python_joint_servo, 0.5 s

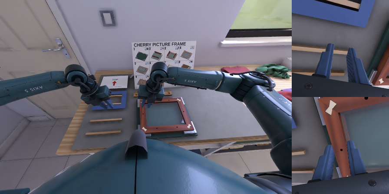R joints 76 29 -83 107 -102 80 78, 418 -26 914, 5 23 -97, -1 -97 -23, 23. L joints 82 54 -90 115 -93 72 61, 420 166 918, 6 -24 -97, 1 -97 24, 23. Torso joints 393. Base. Head -4 48. Camera 108 -5 1320, 67 -5 -74, -7 -100 0
right.servo_j([1.323, 0.508, -1.451, 1.874, -1.774, 1.393, 1.358])
right.gripper.move(0.023)
left.servo_j([1.435, 0.944, -1.570, 2.010, -1.623, 1.264, 1.072])
left.gripper.move(0.023)
torso.move(0.393)
base.move(0.000, 0.000, 0.000)
head.move(-0.068, 0.834)

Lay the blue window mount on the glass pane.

right.servo_j([1.346, 0.116, -1.499, 1.449, -1.831, 1.336, 1.333])
left.servo_j([1.395, 1.128, -1.560, 1.784, -1.538, 1.220, 0.639])
torso.move(0.392)
